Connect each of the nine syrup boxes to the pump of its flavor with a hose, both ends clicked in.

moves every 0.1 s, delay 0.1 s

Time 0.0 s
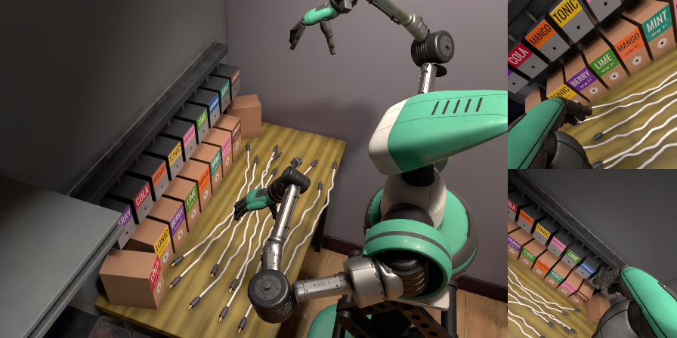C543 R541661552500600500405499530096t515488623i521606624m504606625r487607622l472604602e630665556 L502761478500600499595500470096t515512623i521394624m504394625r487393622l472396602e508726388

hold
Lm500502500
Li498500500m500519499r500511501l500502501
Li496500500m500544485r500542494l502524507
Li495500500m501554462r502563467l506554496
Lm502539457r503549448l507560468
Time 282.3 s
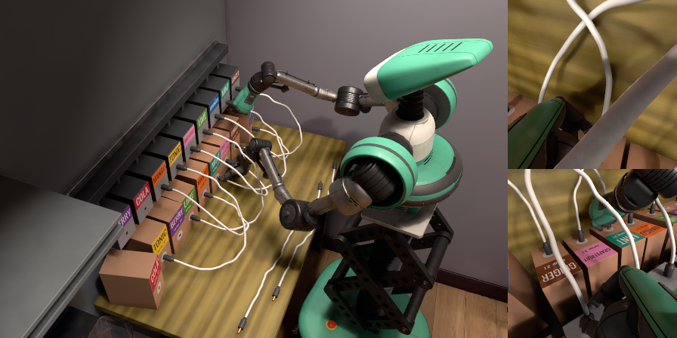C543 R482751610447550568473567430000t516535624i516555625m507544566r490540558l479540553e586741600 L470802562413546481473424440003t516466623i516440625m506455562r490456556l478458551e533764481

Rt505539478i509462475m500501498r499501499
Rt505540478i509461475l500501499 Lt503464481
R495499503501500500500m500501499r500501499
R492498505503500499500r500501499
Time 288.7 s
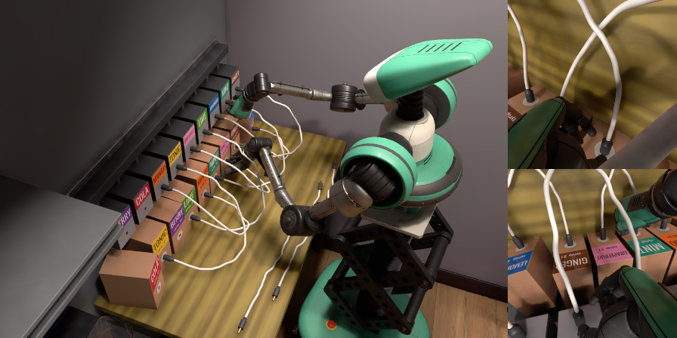C543 R481747606452532582484588456016t515525624i515569625m506543574r490540566l479539560e580735596 L474797563415551487471434431016t515475624i515431625m506457574r490460566l479461559e534766477

R510484495495501502500 L534496491491499505500e505505497
R511484495494501502500 L539498485494500502500
R512484496494500502500e506494512 L544498482
R512485498494500502500e508490516 L546499481500499500500
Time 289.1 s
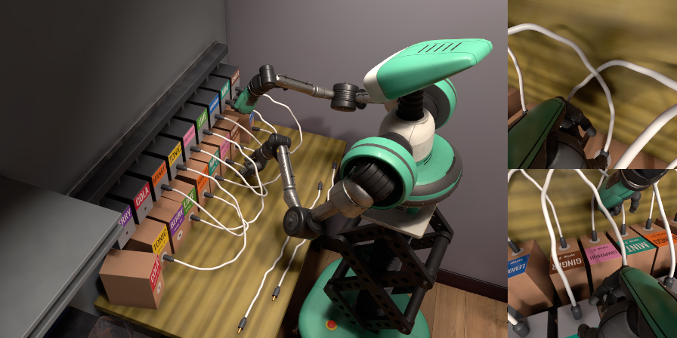C543 R485741603451536579480584450016t515525624i515569625m506543574r490540566l479539560e582735598 L488795559412544481476424439016t515475624i515431625m506457574r490460566l479461559e536768477

R512485499494500502500e509488517 L544498483
R513486499494500502500e508492514 L544493485503499499500
R513485499494500502500 L545486486505500497500
R513486500494500502500 L542480488506500497500
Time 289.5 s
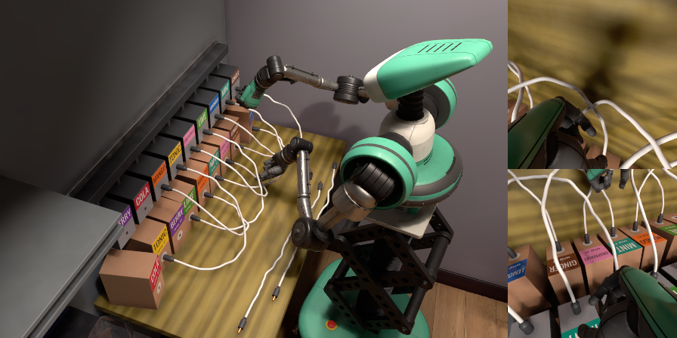C543 R490735603450541576478579443016t515525624i515569625m506543574r490540566l479539560e585732604 L506794552413545481476426437016t515475624i515431625m506457574r490460566l479461559e542773469

R512486500494500503500 L534476492507499497500
R513489499495501502500 L525480492506498497500
R515491496496502501500 L519487491504497498500
R516497491496504502500 L515499484504493499500
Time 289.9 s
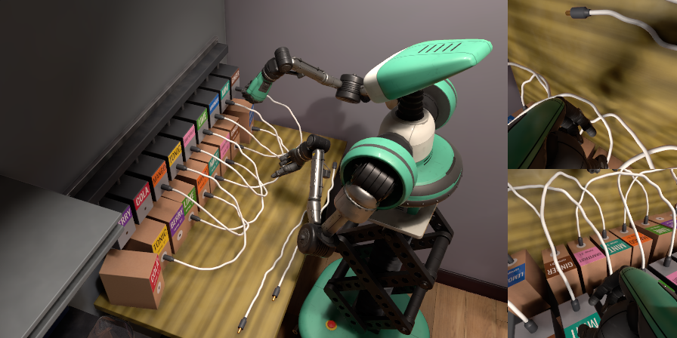C543 R495730602449545573475574437016t515525624i515569625m506543574r490540566l479539560e588732607 L520786549415550485473433430016t515475624i515431625m506457574r490460566l479461559e546775466

R517504486494507503500 L513509475506489498500
R516511482492508503500 L510518469507485498500
R515514480491509504500 L508522467508483498500
R513516481492509504500 L505523468508482499500
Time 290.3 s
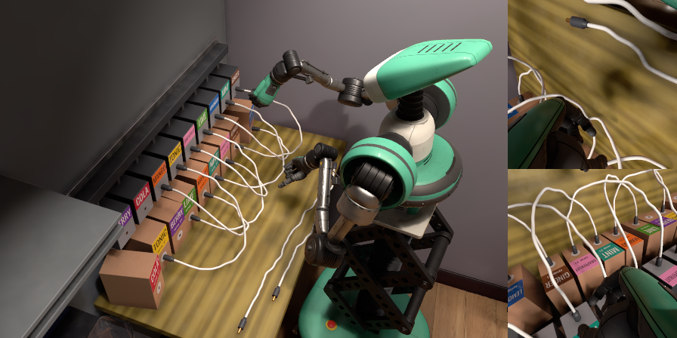C543 R502733596453550573467567433016t515525624i515569625m506543574r490540566l479539560e590736607 L525790538419554476484440421016t515475624i515431625m506457574r490460566l479461559e551777457

R512516483493509504500 L503521471507482500500
R511514485493509504500 L501518475507481500500
R510512486493509504500 L501515478506481500500
R510511488494508504500 L500512480506481501500
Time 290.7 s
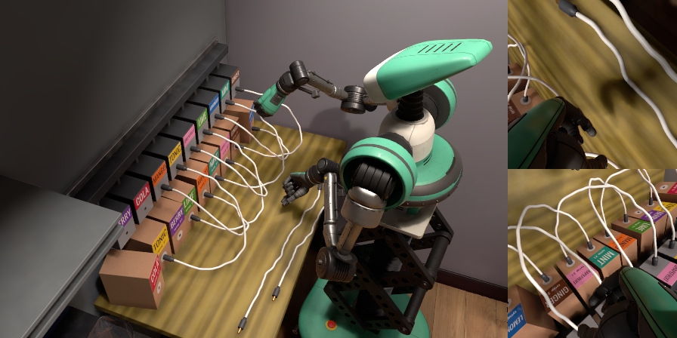C543 R507739590459555573454557432016t515525624i515569625m506543574r490540566l479539560e593743605 L526799526428558462505449414016t515475624i515431625m506457574r490460566l479461559e558777445

R511511489495508503500 L498510481505481501500
R512510490496508503500 L497508481504480501500
R512509490496507503500 L497506481504480501500
R512510491496507503500 L496505480504480502500
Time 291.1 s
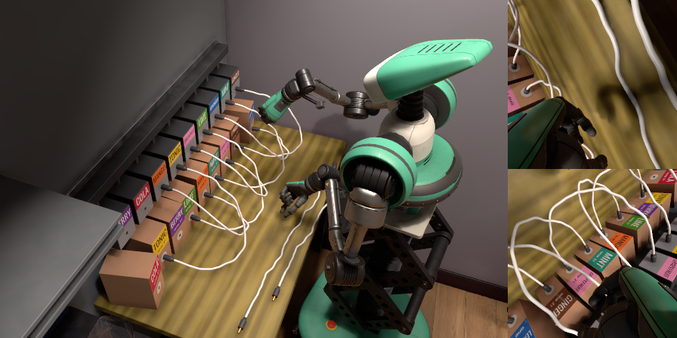C543 R512743585465558573444550434016t515525624i515569625m506543574r490540566l479539560e596748604 L526803518439560448529455415016t515475624i515431625m506457574r490460566l479461559e563777442

R513511491496507503500 L495504479504481502500
R514512491497508503500 L494503477503481502500
R515513490497508503500 L493502475503480503500
R515514489497508504500 L493502471503480503500
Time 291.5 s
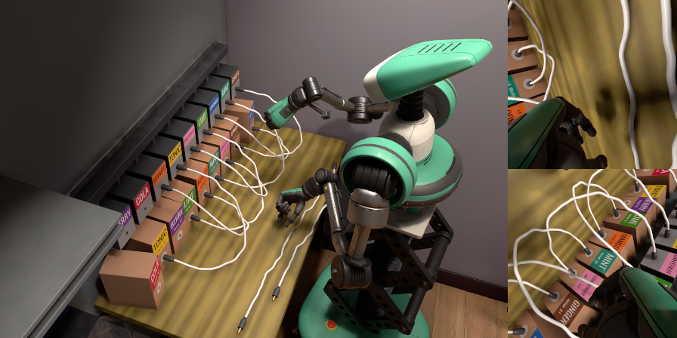C543 R517748582470560574435544438016t515525624i515569625m506543574r490540566l479539560e599753603 L524804509454562437552461424016t515475624i515431625m506457574r490460566l479461559e568777439

R517515489497508504500 L492501468503480503500
R518517488497508503500 L491501463502481503500
R520520487497508503500 L489501459502481504500
R521523486497509504500 L488501454502480504500
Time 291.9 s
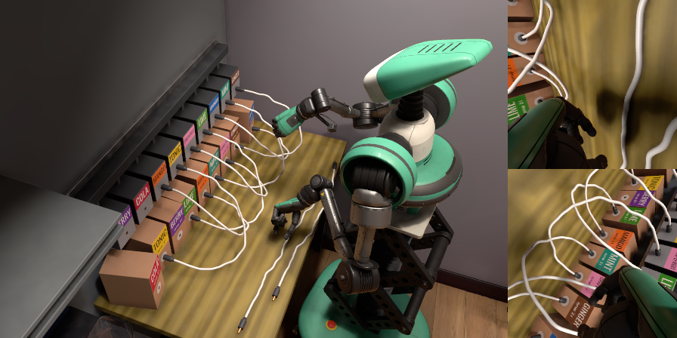C543 R525755577475562574427537443016t515525624i515569625m506543574r490540566l479539560e605758601 L521805495470563429573467440016t515475624i515431625m506457574r490460566l479461559e572776434

R522525486497510505500 L486501449502480504500
R523527486497511505500e523518489 L484501446502482504500e507481470
R523528487497512504500e525520484 L482501445502484505500
R521529488497513504500e525518485 L480500445501487505500
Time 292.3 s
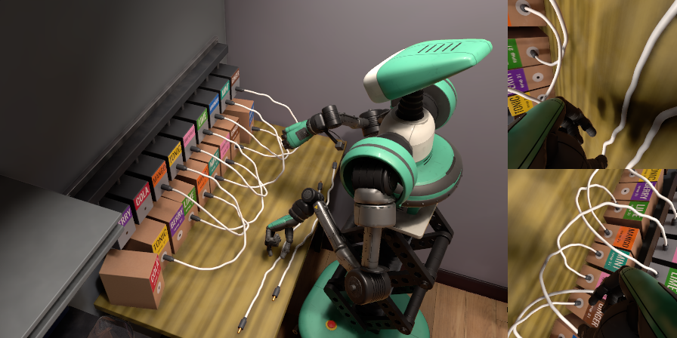C543 R534765571481564574417530453016t515525624i515569625m506543574r490540566l479539560e613765598 L516806474486565425588473460016t515475624i515431625m506457574r490460566l479461559e576770424

R520529490498513505500e523514489 L478500446501490505500
R518530493498514506500 L475500447501494505500
R516531497498516506500 L472499449501497506500
R512530499498517506500 L469498452501501506500
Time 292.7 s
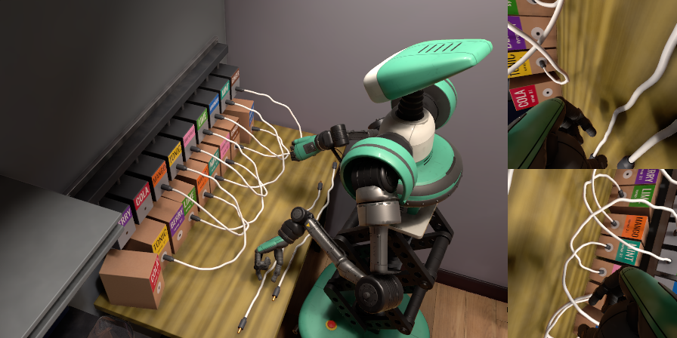C543 R542777568490566575407522469016t515525624i515569625m506543574r490540566l479539560e623771593 L507806452491566425594480471016t515475624i515431625m506457574r490460566l479461559e579760411

R510530501499518507500 L467497455502504506500
R509528502499519507500 L467496459502507506500
R508526503500519507500 L469493463502508507500
R508522500500518507500 L474490467501508507500
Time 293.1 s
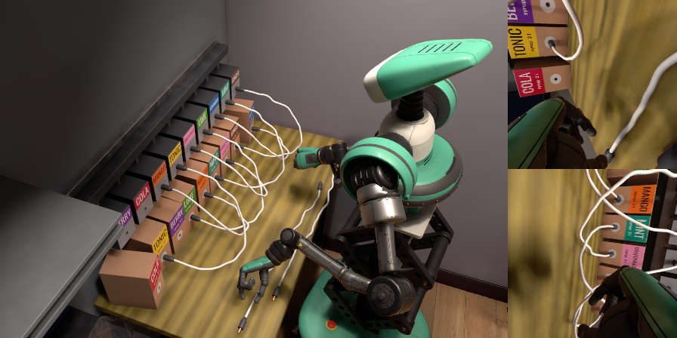C543 R547789569503567574401512494016t515525624i515569625m506543574r490540566l479539560e630775589 L493804435481567428593489465016t515475624i515431625m506457574r490460566l479461559e583749403

R510519498501517507500 L479486470502505507500
R511514494501515507500 L487484476502502506500e518496501
R512510492501512506500e510508478 L494484481502498505500e522507508
R509505493500508504500e510507480 L500488488501497503500e517510509
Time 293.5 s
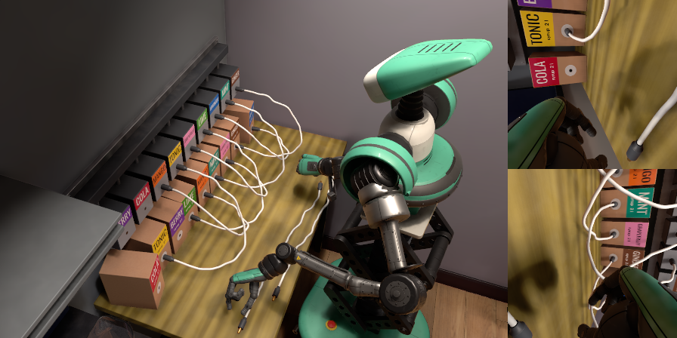C543 R551796567513567573401502516016t515525624i515569625m506543574r490540566l479539560e632777582 L485799424472567431592498460016t515475624i515431625m506457574r490460566l479461559e588743400

R505502496500503501500
hold
hold
hold
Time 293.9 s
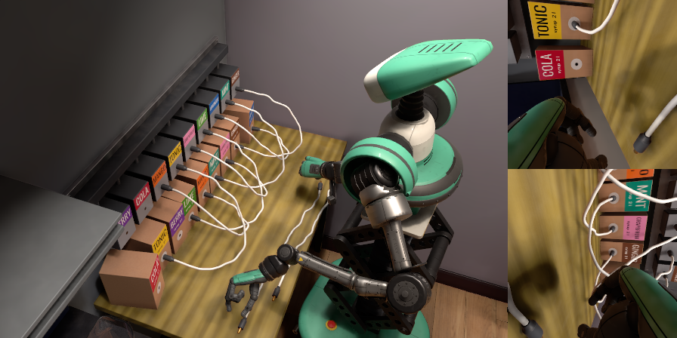C543 R553797566515567573402500521016t515525624i515569625m506543574r490540566l479539560e635779577 L485797422472567431593500462016t515475624i515431625m506457574r490460566l479461559e593745402

L500500500
hold
Re504501494
R499500500e509503486
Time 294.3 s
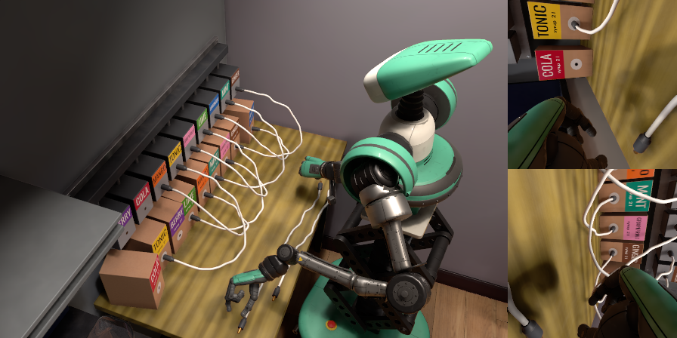C543 R553797566515567573402500520016t515525624i515569625m506543574r490540566l479539560e635779577 L485797422472567431593500462016t515475624i515431625m506457574r490460566l479461559e592745402

Re512504481
hold
hold
hold
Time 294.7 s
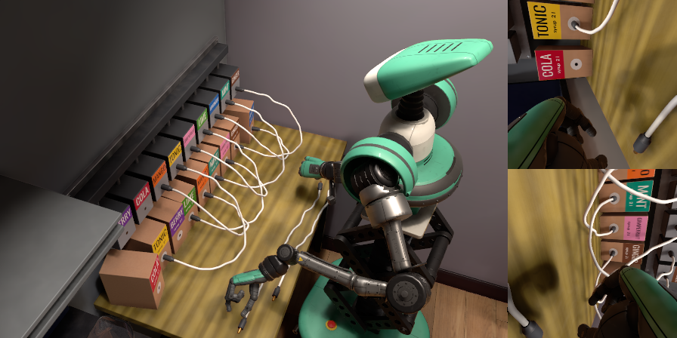C543 R553797566515567573402500520016t515525624i515569625m506543574r490540566l479539560e638780572 L485797422472567431593500462016t515475624i515431625m506457574r490460566l479461559e592745402

hold
R500500501 L500500501
R501500502 L499500502 B499501501
R501499504500501500500 L498499505 B498502502
R501499505 L497499507500501500500 B497503503
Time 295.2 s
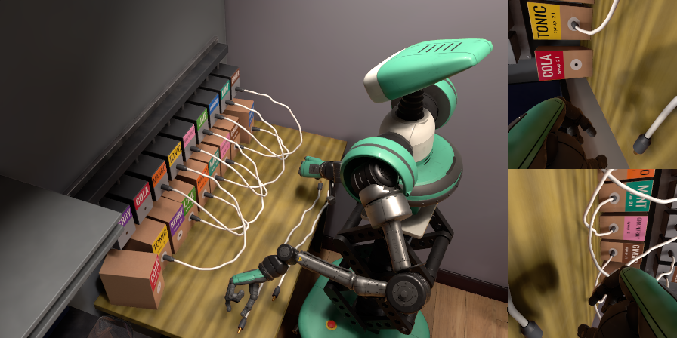C543 R553797566515567573402500520016t515525624i515569625m506543574r490540566l479539560e638780572 L485797422472567431593500462016t515475624i515431625m506457574r490460566l479461559e592745402

R500500507500501500500 L496500509 B496504504
R500500509500501500500 L495500512500501500500 B495505506
R500500511 L494500514500501500500 B494506507
R501499512500502500500 L494500516500502500500 B493506508
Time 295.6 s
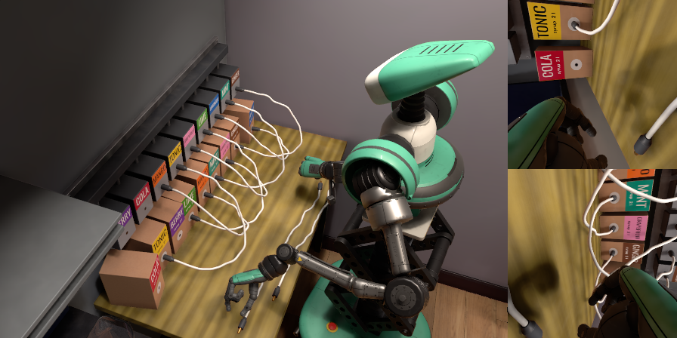C543 R553798566515567573402500521016t515525624i515569625m506543574r490540566l479539560e639780571 L485797422472567431593500462016t515475624i515431625m506457574r490460566l479461559e591747400

R501500514 L493500518 B492507508
R501500515500502500500 L492500520500502500500 B491508509
R501500517500502500500 L491500522500502500500 B490509510
R501499518500502500500 L490500523501502500500 B490510511
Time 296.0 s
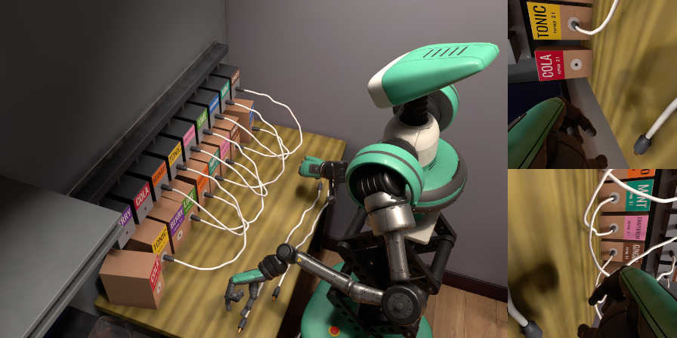C543 R553798566516567572402500521016t515525624i515569625m506543574r490540566l479539560e639779570 L485797422472567431593500462016t515475624i515431625m506457574r490460566l479461559e589750397

R502499519500502500500 L490500525501502500500e479508504 B489510512
R502500520500503500500 L490500526500503500500e478507504 B489511512
R501500521500503500500 L489500527500503500500e478508506 B488511513
R501500522500503500500 L489499529501503500500e478510509 B488511513
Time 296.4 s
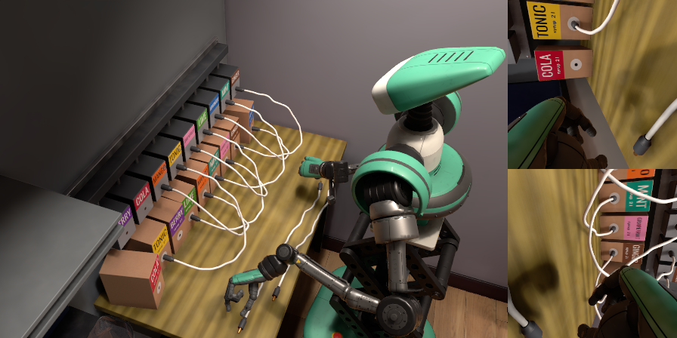C543 R553797566516567572402500521016t515525624i515569625m506543574r490540566l479539560e641778569 L485797422472567431593500463016t515475624i515431625m506457574r490460566l479461559e586754392

R501500523 L488500529501503500500e478511510 B487511514
R502500523500502500500 L488500530500503500500e478512512 B487512514
R502499523501503501500 L488499530500503500500e478512513 B487513514
R501499523501503501500 L488500530500503500500e479512515 B487513514
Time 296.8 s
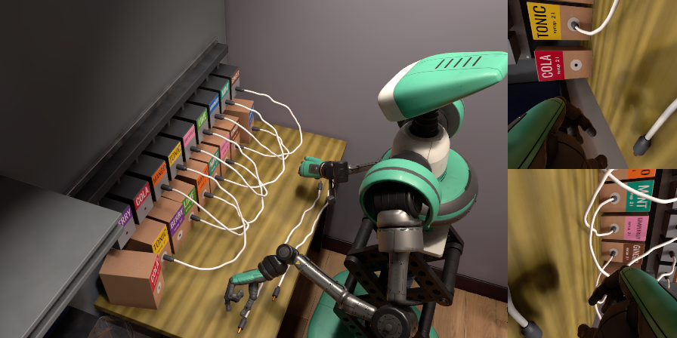C543 R553798566515567572402501520016t515525624i515569625m506543574r490540566l479539560e642777567 L485797422472567431593500463016t515475624i515431625m506457574r490460566l479461559e583758388

R501500523500503500500 L488501531501503500500e480512516 B486512514
R501500523500503500500 L488500531501503500500 B486512514
R502500523500503500500 L489499531500503500500 B487512514
R502500523500503500500 L489499529500503500500 B487512514
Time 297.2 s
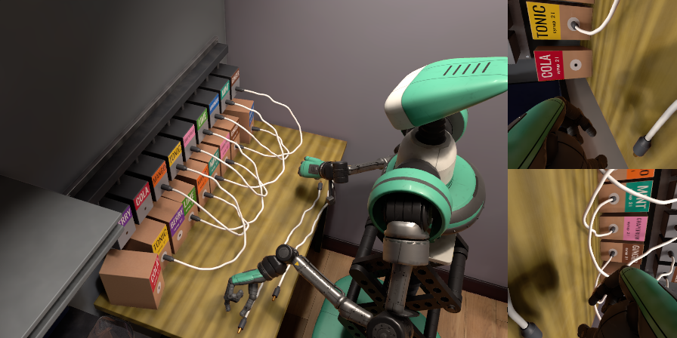C543 R552797566515567573402500521016t515525624i515569625m506543574r490540566l479539560e643775565 L485797422472567431593500463016t515475624i515431625m506457574r490460566l479461559e581763386

R501499522 L488500528501503500500 B488512514
R501500521500502500500 L489500527501503500500 B488511513
R501500520500502500500 L490500526500503500500 B489511512
R501500520500503500500 L490500526500503500500 B489510511
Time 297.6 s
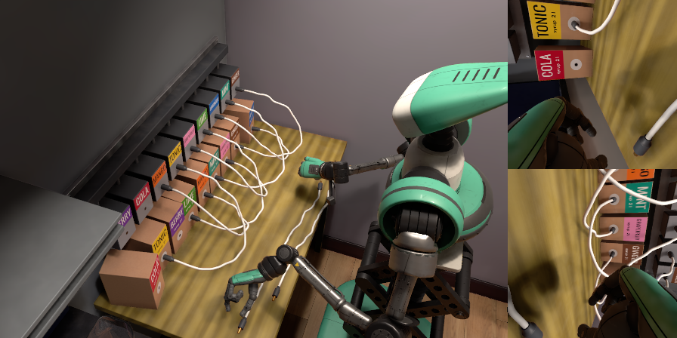C543 R552797565515567573402500520016t515525624i515569625m506543574r490540566l479539560e644773563 L485797421473567431593500463016t515475624i515431625m506457574r490460566l479461559e581767385

R502500518 L491499524 B490510511
R501500516500502500500 L492499522500502500500 B490509511
R501500516500502500500 L492499520500502501500 B491508510
R500499514500502500500 L493500518501502501500 B492507508
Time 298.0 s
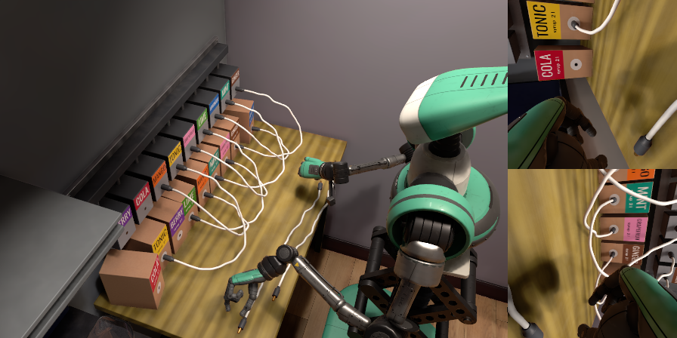C543 R552797565515567573402500520016t515525624i515569625m506543574r490540566l479539560e645771561 L485797421473567431593499463016t515475624i515431625m506457574r490460566l479461559e581770386

R501500513 L494500516500502500500 B493506507
R500500511500501500500 L494500514500502500500 B494506507
R501500509500501500500 L495500511 B495505506
R500499507500501500500 L496500509 B496504504
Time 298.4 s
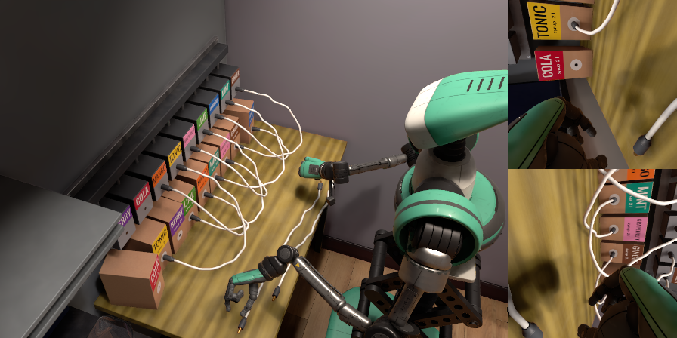C543 R552797565515567573402500520016t515525624i515569625m506543574r490540566l479539560e646770560 L485797421472567431593500463016t515475624i515431625m506457574r490460566l479461559e581772386

R500500505 L497499507 B497503503
R500500504 L499499505500501500500 B498502502
R501500503 L500500504
R502500504500501500500 L501500505
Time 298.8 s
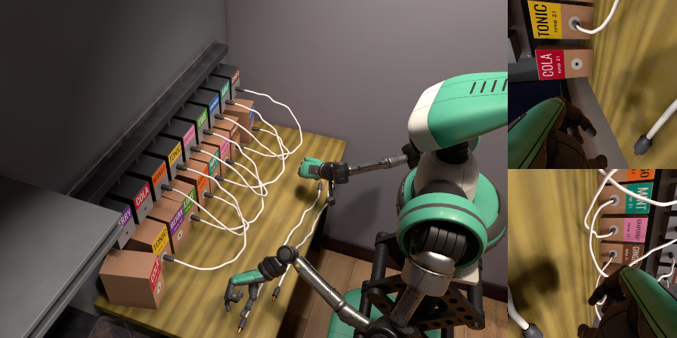C543 R552797565515567573402500520016t515525624i515569625m506543574r490540566l479539560e646770559 L485797421472567431593500463016t515475624i515431625m506457574r490460566l479461559e581772386

R503500504 L501500505 B500501500
R503500504 L502500504 B501502500
R503499502 L502500503 B501504500
R504499503 L503500503 B502505501
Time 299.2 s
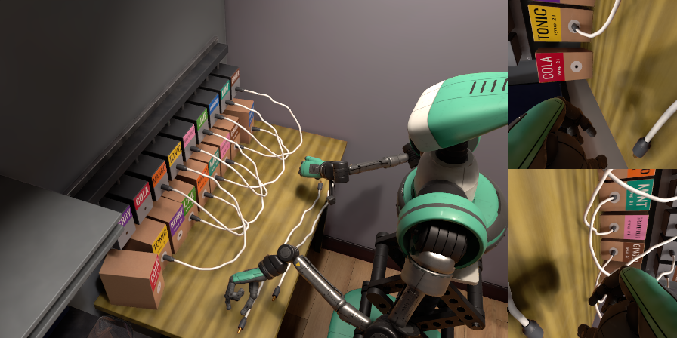C543 R553798566515567572402500521016t515525624i515569625m506543574r490540566l479539560e647769559 L485797422472567431593500462016t515475624i515431625m506457574r490460566l479461559e581773387

R504500504 L504499504 B502506501
R505500505 L505499505 B503506500
R506500506 L505500506 B504507500
R507500507 L506500507 B504508500
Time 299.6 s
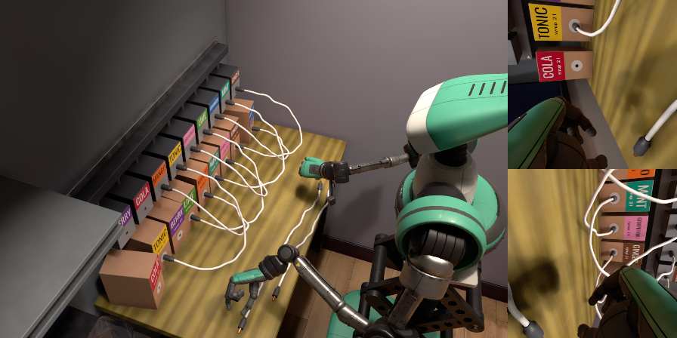C543 R553797566515567572402500521016t515525624i515569625m506543574r490540566l479539560e648768558 L485797422472567431593500463016t515475624i515431625m506457574r490460566l479461559e580773386

R507500507 L507500507 B504509501
R507500507 L508500508 B504510500
R509499508 L509499508 B505510501
R509500509 L508500510 B506511501
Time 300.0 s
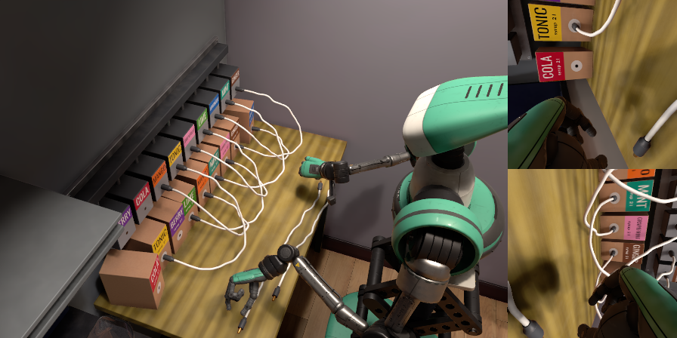C543 R553797566515567573402500520016t515525624i515569625m506543574r490540566l479539560e648766558 L485797422472567431593500463016t515475624i515431625m506457574r490460566l479461559e578774384

R509500510 L508500510 B506512501
R510500511 L509500511 B506513500
R511499511e510488510 L510500511 B506514500
R512499511e510487510 L511500512500501500500 B507514501
